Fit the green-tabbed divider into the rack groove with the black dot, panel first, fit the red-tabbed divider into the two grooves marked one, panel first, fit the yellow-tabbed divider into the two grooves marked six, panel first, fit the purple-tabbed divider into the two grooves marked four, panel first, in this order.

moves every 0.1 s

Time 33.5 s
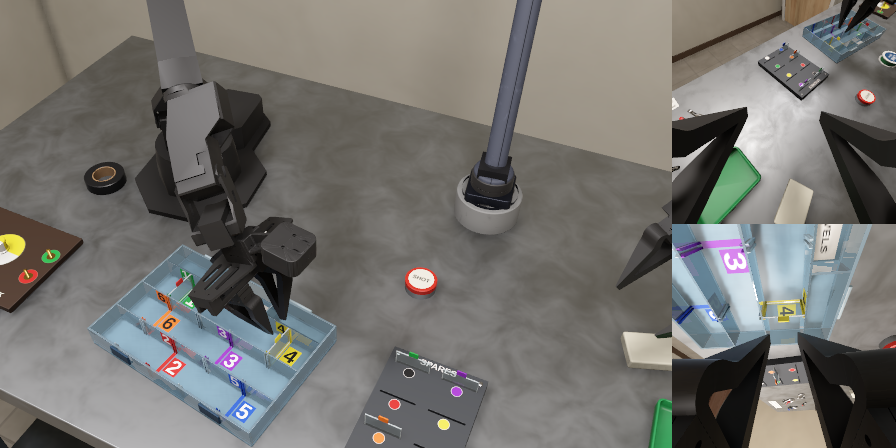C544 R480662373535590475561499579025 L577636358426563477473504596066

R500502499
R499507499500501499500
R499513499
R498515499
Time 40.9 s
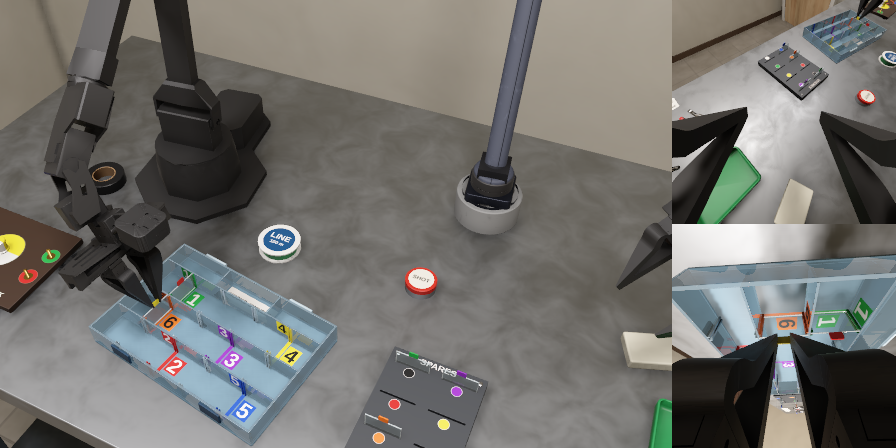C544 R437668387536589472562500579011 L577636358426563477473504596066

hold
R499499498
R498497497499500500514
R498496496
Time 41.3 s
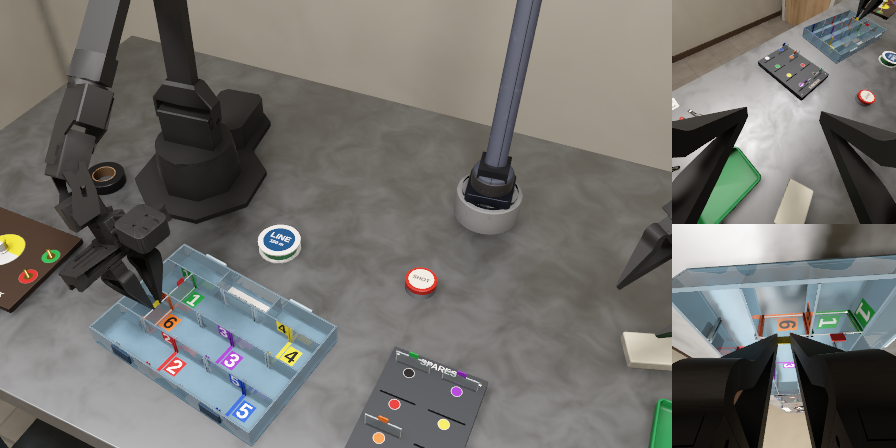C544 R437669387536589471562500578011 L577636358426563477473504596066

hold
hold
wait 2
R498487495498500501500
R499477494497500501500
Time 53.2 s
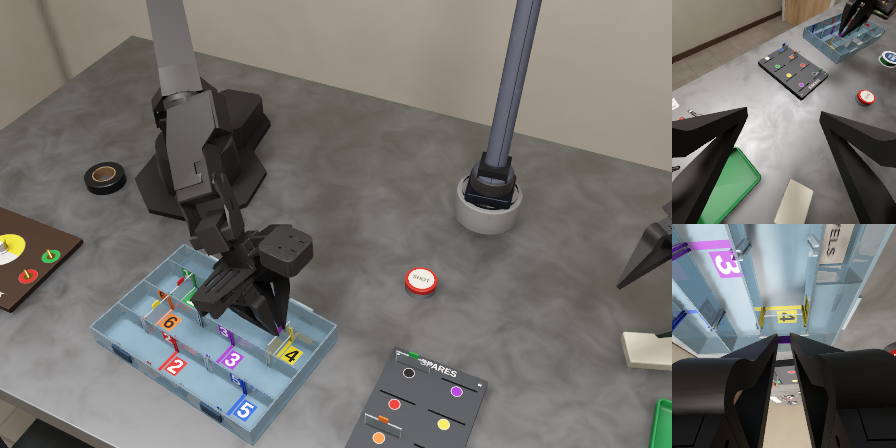C544 R480665373537588470561501579011 L577636358426563477473504596066

R499508498501501498500
R499508499
R499508500
R499505499
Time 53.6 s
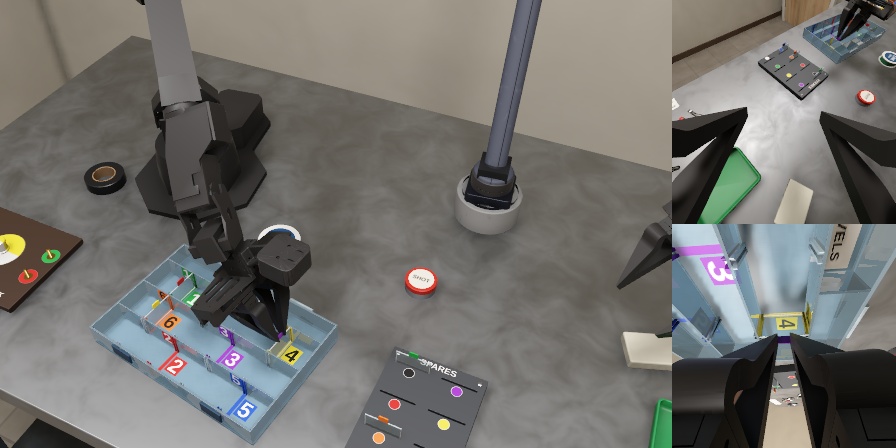C544 R480669373539587471561499579011 L577636358426563477473504596066

hold
R500499497
R501496496499500500514
R501495495
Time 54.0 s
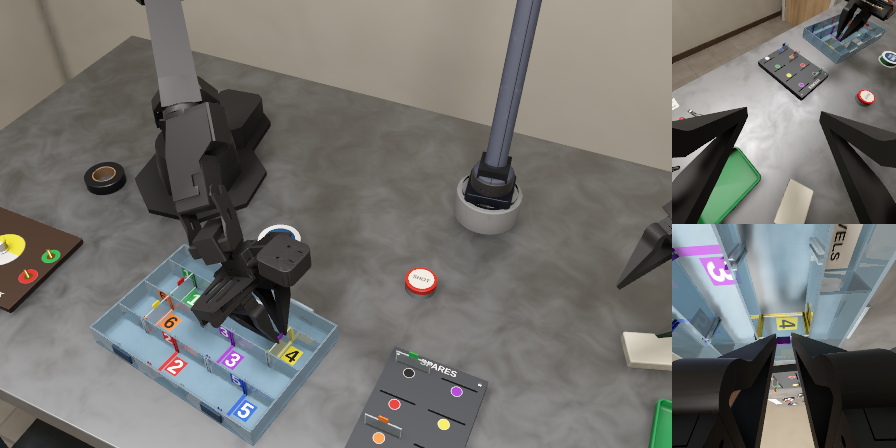C544 R480669373539587471562499579018 L577636358426563477473504596066

hold
hold
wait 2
R502485495497500499500
R502473494496500499500
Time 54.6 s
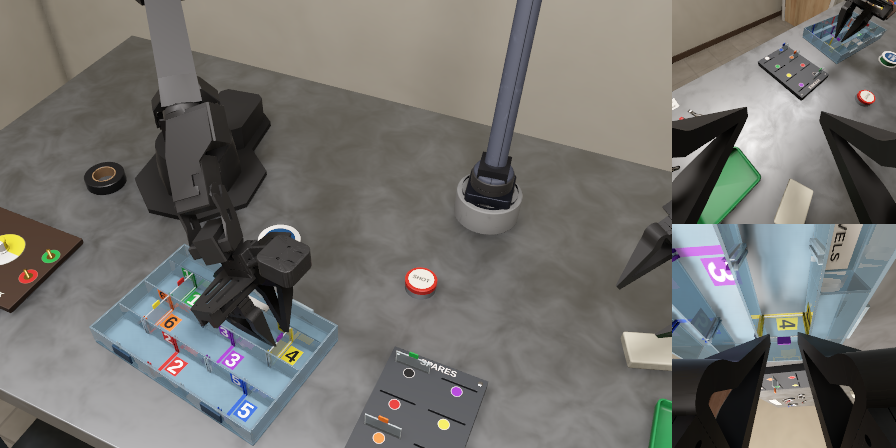C544 R480669373539588471561499579025 L577636358426563477473504596066

R500458495
R497446497495501498500
R488445505496502498500
R476448513498505499500
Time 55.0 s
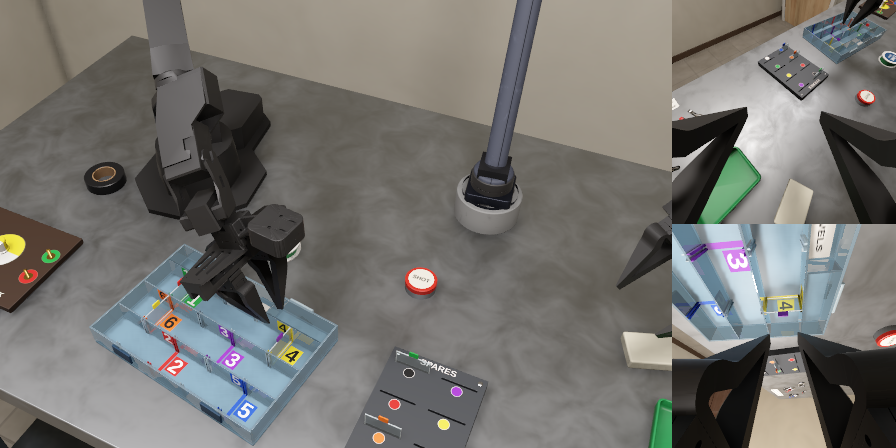C544 R478656375539587470563499578025 L577636358426563477473504596066

R466455519498507500500
R460463522498509500500
R462473522498508500500
R468479519498507500500
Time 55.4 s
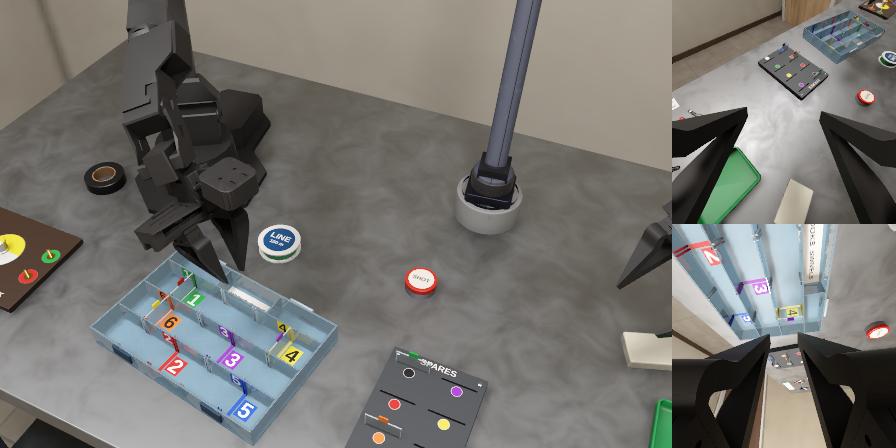C544 R466646381536587466570499572025 L577636358426563477473504596066

R477484515498505500500
R484488511498504500500
R491491507
hold
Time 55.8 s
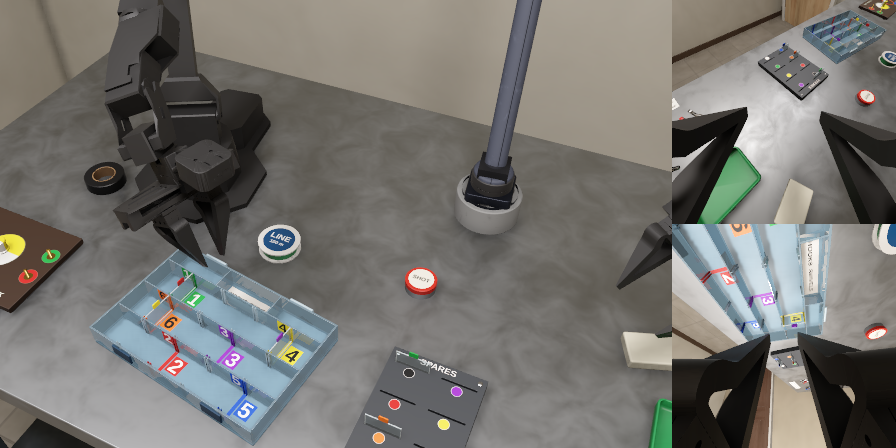C544 R461643385535587464572499569025 L577636358426563477473504596066

hold
hold
hold
hold
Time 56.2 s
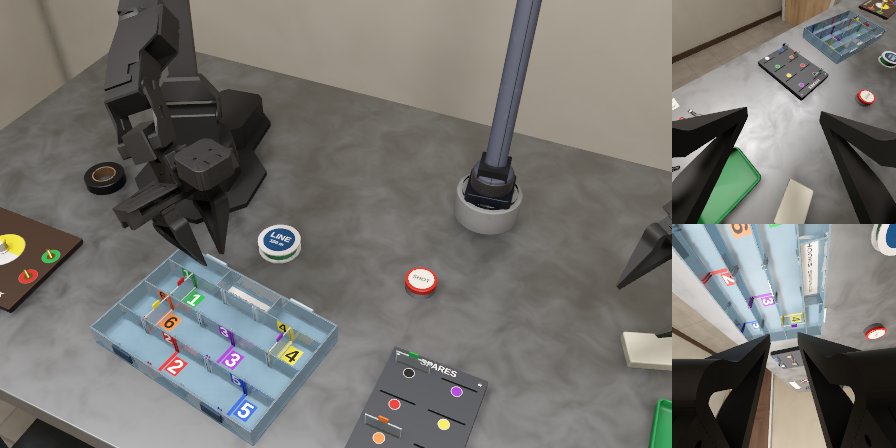C544 R461643385535587464572499569025 L577636358426563477473504596066

hold
hold
hold
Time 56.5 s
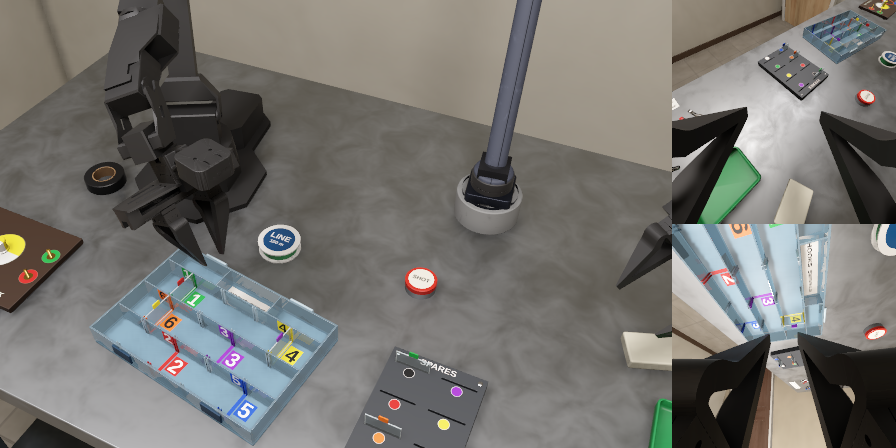C544 R461643385535587464572499569025 L577636358426563477473504596066

hold
hold
hold
hold
hold
hold
hold
hold
hold
hold
hold
hold
hold
hold
hold
hold
hold
hold
hold
hold
hold
hold
hold
hold
hold
hold
hold
hold
hold
hold
hold
hold
hold
hold
hold
hold
hold
hold
hold
hold
hold
hold
hold
hold
R499494499
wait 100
done
